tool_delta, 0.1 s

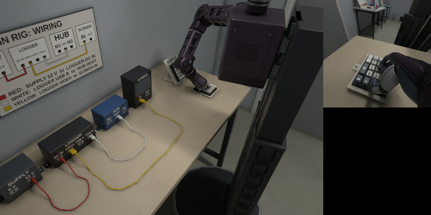R 232 701 1063, 26 84 47, 76 12 -63, 14, tips 14 20 91, 15 57 88, 5 36 62, -8 33 55, -18 33 50. Base. Camera 730, 0 63 78, 100 0 0

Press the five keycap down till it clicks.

R501495505502500501514t498488501i494518507m500500500r500500499l500500499
